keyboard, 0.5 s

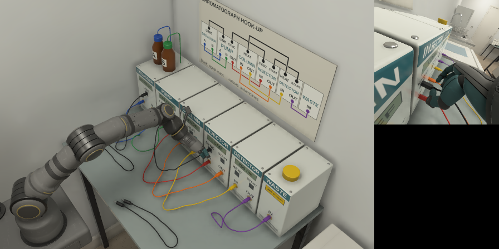R 46 1036 954, 39 88 26, 56 0 -83, 11, tips 15 23 90, 15 56 91, 5 36 62. Base. Camera 1163, -1 68 73, 100 1 0

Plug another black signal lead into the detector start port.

> a29 r7 s22 k11 q11 l1 x2 thumb 0 0 1 index 0 0 1 middle 0 0 1
